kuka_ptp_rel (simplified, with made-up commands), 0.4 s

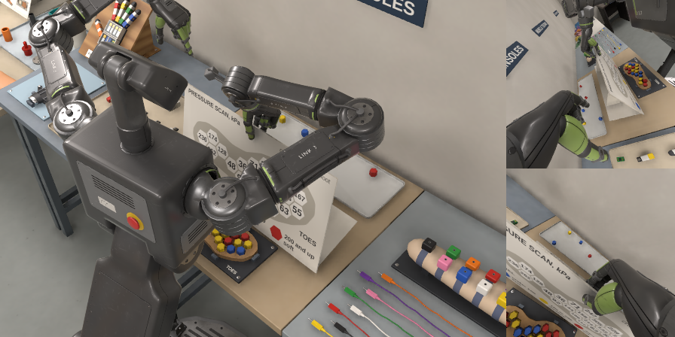R joints 108 30 -87 130 -97 94 -76, 352 -52 288, -18 5 -98, 98 -7 -18, 0, tips 15 36 124, 23 51 125, 4 49 125, -10 43 56, -22 42 51. L joints 106 61 -84 83 128 -92 -57, 454 291 365, -1 0 -100, -4 100 0, 62, tips 15 6 124, 15 -99 126, 6 -44 74, -10 -40 66, -22 -39 60. Torso joints 469. Base. Camera -588 -783 1373, 55 43 -71, 59 -81 -4

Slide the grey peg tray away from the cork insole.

R: PTP_REL {A1 -1.72, A2 0.74, A3 -1.44, A4 -2.17, A5 -2.71, A6 -1.32, A7 -2.81}
R: GRIP(0.4)
R: SET_middle({middle_x 0.1, middle_y 1.8, middle_z 0.2})
L: PTP_REL {A1 -0.01, A2 -0.09, A3 -0.02, A4 -0.08, A5 -0.01, A6 0.00, A7 0.00}
L: GRIP(62.1)
